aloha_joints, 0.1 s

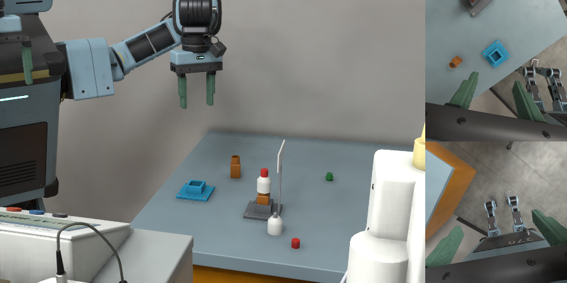R joints 138 8 -61 104 -58 113 -71, 299 1 336, 0 0 -100, 0 -100 0, 110. L joints 37 108 12 120 118 -100 23, 336 424 241, 0 -1 -100, -17 -99 1, 55. Torso joints 416. Base. Camera 1337 -179 561, -79 51 -34, 54 84 -1
[0.637, 1.886, 0.214, 2.100, 2.056, -1.742, 0.410, 0.50, 2.410, 0.133, -1.058, 1.812, -1.016, 1.974, -1.244, 1.00, 0.416, 0.000, 0.000, 0.000]

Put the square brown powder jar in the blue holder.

[0.858, 1.816, -0.050, 2.115, 1.965, -1.762, 0.271, 0.50, 2.410, 0.133, -1.059, 1.812, -1.016, 1.974, -1.244, 1.00, 0.416, 0.000, 0.000, 0.000]
